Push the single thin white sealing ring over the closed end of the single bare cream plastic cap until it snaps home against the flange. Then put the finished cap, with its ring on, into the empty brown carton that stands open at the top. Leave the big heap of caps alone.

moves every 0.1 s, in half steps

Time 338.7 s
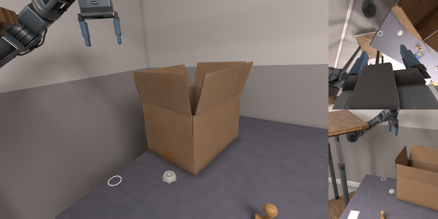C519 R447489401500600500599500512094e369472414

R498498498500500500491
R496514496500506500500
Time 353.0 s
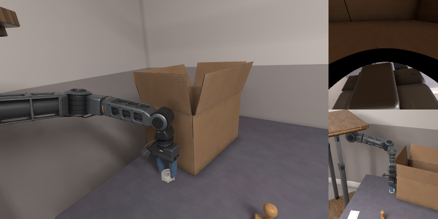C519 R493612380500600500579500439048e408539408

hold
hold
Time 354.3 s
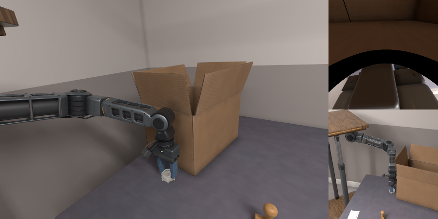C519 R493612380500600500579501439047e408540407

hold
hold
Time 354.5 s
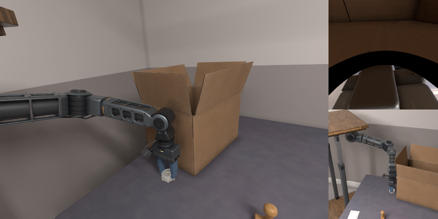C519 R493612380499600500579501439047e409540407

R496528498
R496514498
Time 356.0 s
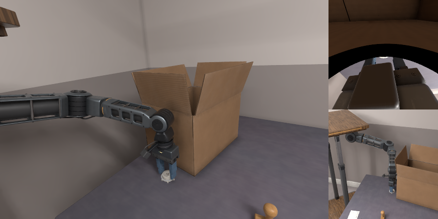C519 R492614380500600500579500439048e407540408

R500508498
R498508496
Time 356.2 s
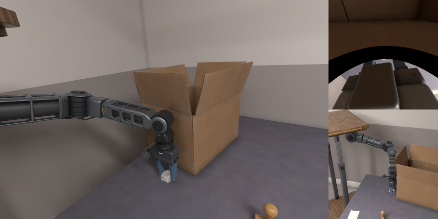C519 R492615380500600500579500439048e407541407

R500508498
R500508498
R498514498
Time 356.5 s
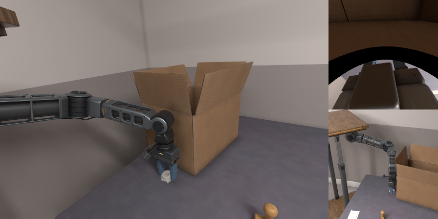C519 R492615380500600500579500439048e408541407

R498518498
R498522498
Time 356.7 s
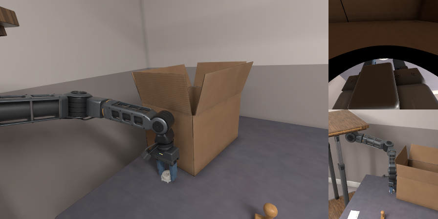C519 R492615380500600500579500439048e408541407

hold
hold
R498508498
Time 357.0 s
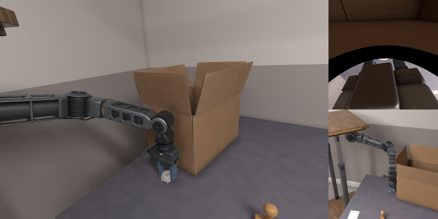C519 R492615380500600500579500439048e408541407

R498498498500500500497
R498494498
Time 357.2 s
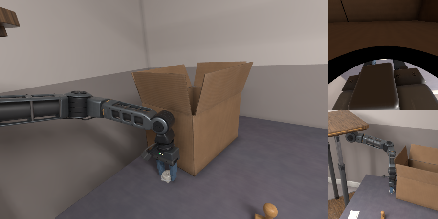C519 R492615380500600500579500439048e408541407

hold
hold
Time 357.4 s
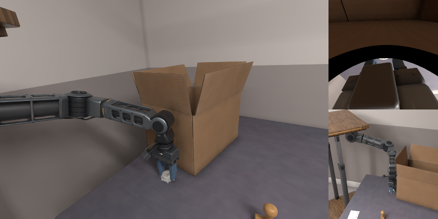C519 R492615380500600500579500439045e408541407

R500496498500500498497
hold
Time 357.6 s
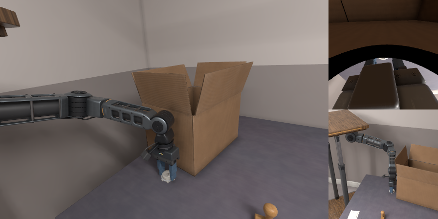C519 R492615380500600500579499439044e407541407

hold
hold
R482470495
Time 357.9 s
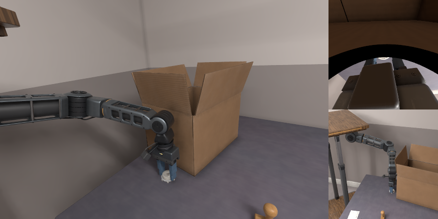C519 R492615380501600500579499439044e407541408

R464440490
R453416487
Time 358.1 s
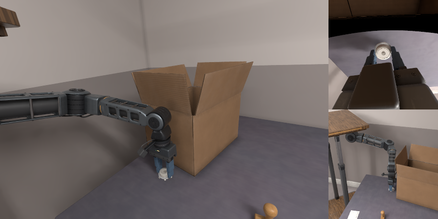C519 R489609379501600500579499439044e404538410

R449408485500498502500e464460530
R449400489500488500500
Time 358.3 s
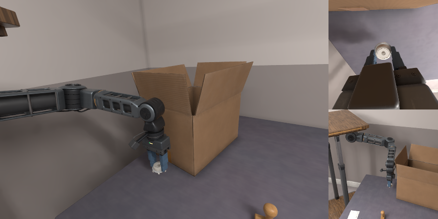C519 R484600378501600500579499439044e401533414

R452400493500476500500
R458396498500468500500
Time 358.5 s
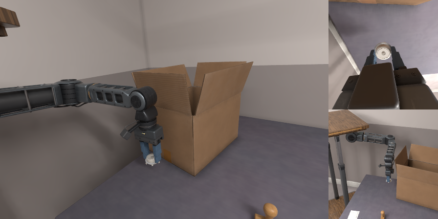C519 R478589377501600500584499446044e397528417

R464396504500468500500
R467394510500468500500
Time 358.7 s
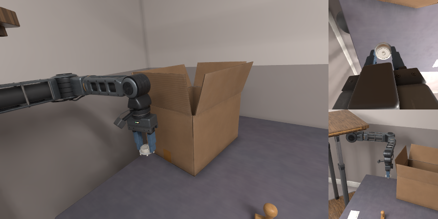C519 R475578378502600500590499457044e393522418

R471394514498468500500
R477392519498468500500
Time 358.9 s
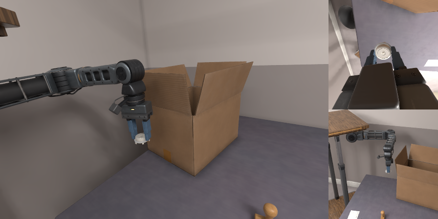C519 R472567379502600500595498468044e390516420

R483394521500468500500
R485392523500468500500e482446501
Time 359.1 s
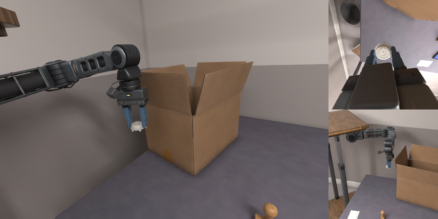C519 R470556382502600500598498479044e388509420

R485394525500468500500
R485396525500468500500
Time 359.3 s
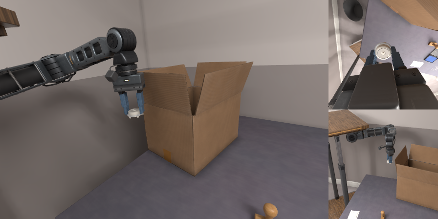C519 R468545385502600500600498491044e386503420

R485394525500468500500
R485394525500470500500
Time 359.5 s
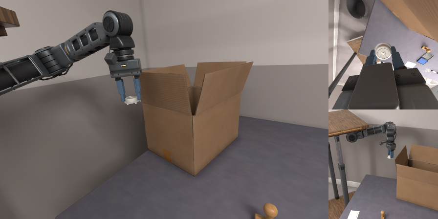C519 R466533388502600500600498503044e384496419

R486394527500470498500
R496398534500468498500
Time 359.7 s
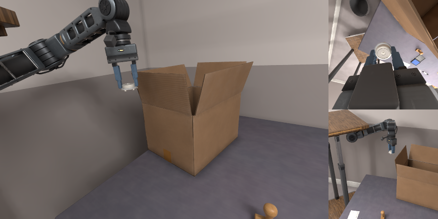C519 R465522391503600501599497515044e382490418

R512406545500468500500
R533426556500468500500
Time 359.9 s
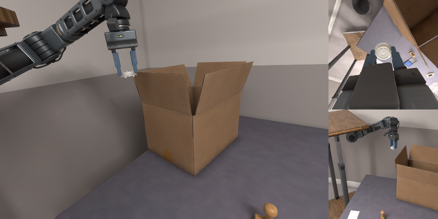C519 R466512396503600501596497526044e382484416

R552448567500468500500
R564472570500470498500
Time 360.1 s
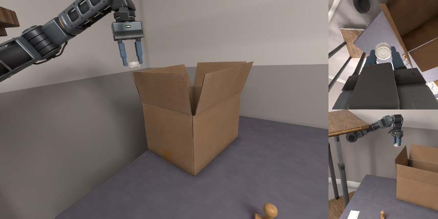C519 R472506403503600500592497538044e387480412

R570490568502470498500
R570500568502468498500
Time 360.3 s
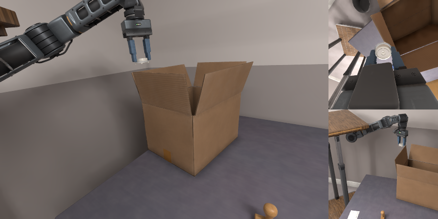C519 R479505411503600500588497548044e393480409

R567510562502468498500
R550536545502468498500
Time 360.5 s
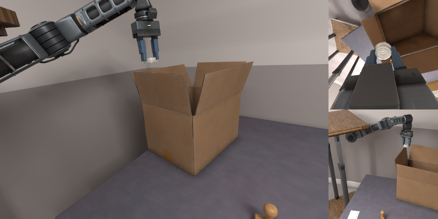C519 R486506418503600501581497559044e401480404

R529560526502472498500
R510566509502482498500
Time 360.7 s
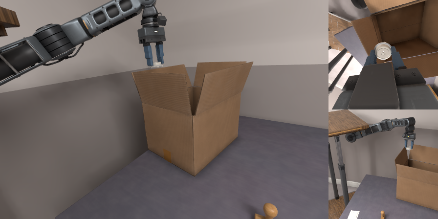C519 R490512421503600501574497567044e404484404

R496556496
R494530492
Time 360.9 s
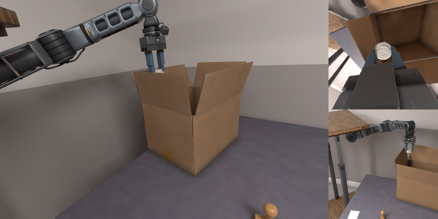C519 R490519421504600502572496569044e402487406

R496510496
hold
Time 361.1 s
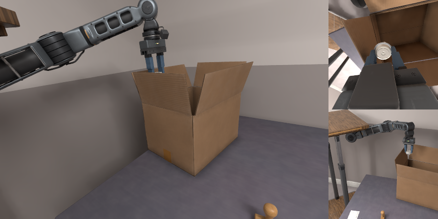C519 R489520421504600502572496569044e401488407

hold
R481500483
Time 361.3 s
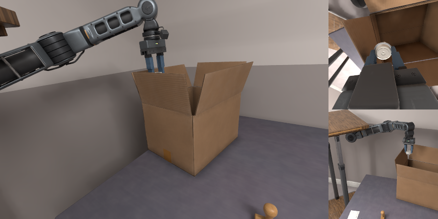C519 R489520421504600502572496569044e401488407

R464506466
R454512459
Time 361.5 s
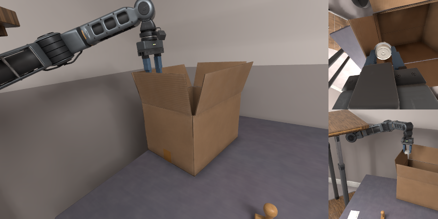C519 R486521418504600502572495569044e397488410

R452518455
R454526457e456518530
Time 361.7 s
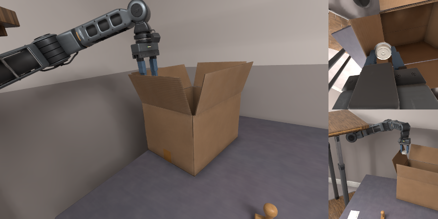C519 R481524413504600502572495569044e391488413

R458532460
R462540462
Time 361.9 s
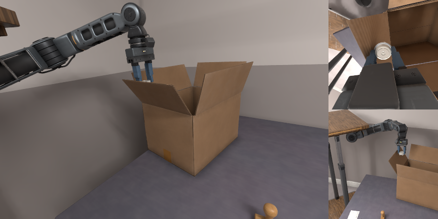C519 R476527409504600502572495569044e387491416

R466544466
R471550472
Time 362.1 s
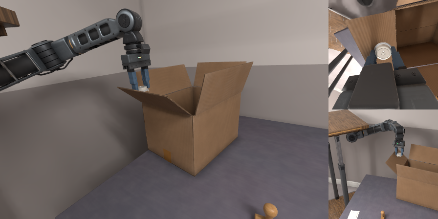C519 R473533405504600502572495569044e384493419

R475552477
R481550481
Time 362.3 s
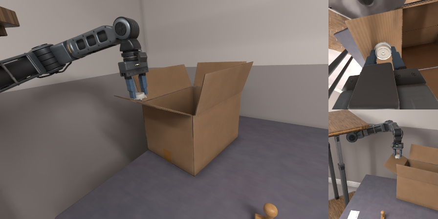C519 R470539403504600502572495569044e381496420

R489538489
R513508515502500502500
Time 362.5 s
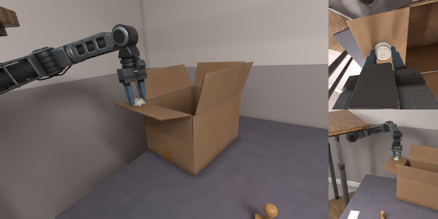C519 R469543402504600502572496569044e380498421

R538482544
R557470565504500502500
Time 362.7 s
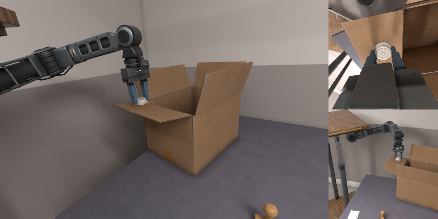C519 R473542406503600503572496569044e383498420

R564472578
R568480580504500502500
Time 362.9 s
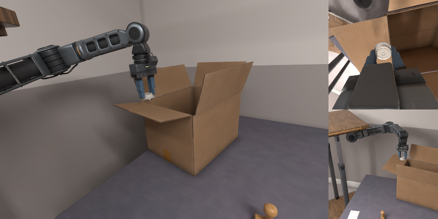C519 R480539415502600504572496569044e390497417

R567490584506498502500
R566500578506498500500
